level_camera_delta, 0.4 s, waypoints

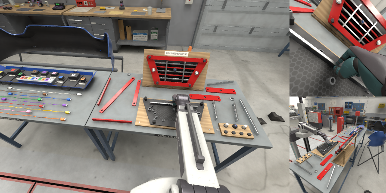R 226 773 637, 0 100 4, 12 -4 99, 0, tips 16 44 120, 16 62 122, 7 33 71, -8 29 65, -17 31 58. Base. Head -3 47. Camera 803, 0 73 69, 100 0 0

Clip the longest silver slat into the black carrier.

R500512500498500500500t507539472i509456476m500500500r500500499l501499500 B500500500
